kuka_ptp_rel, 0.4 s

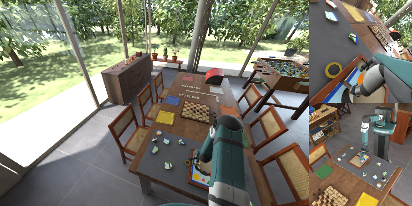R joints 14 62 114 -26 -10, 511 -106 817, -14 -7 -99, 99 -11 -13, 34, tips 15 13 125, 15 79 126, 6 45 63. Torso joints 778. Base. Camera 27 182 1744, 79 9 -61, 11 -99 0

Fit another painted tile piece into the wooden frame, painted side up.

PTP_REL {A1 -0.24, A2 2.31, A3 -1.62, A4 -1.00, A5 -1.95}
GRIP(18.9)
SET_thumb({thumb_x 0.0, thumb_y -3.9, thumb_z 0.1})
SET_index({index_x 0.1, index_y 2.2, index_z 0.1})
